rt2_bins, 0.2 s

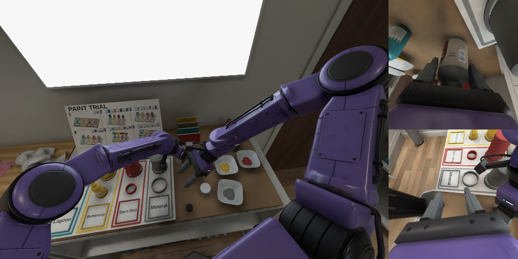R 388 -137 147, 6 70 -71, 100 -9 0, 52. L 544 -199 75, 21 -45 -87, 91 42 0, 70. Base. Camera 122 -39 684, 63 -33 -70, -47 -88 0

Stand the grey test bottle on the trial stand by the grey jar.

0 128 128 128 128 128 128 115 128 128 128 128 128 128 122 128 128 128
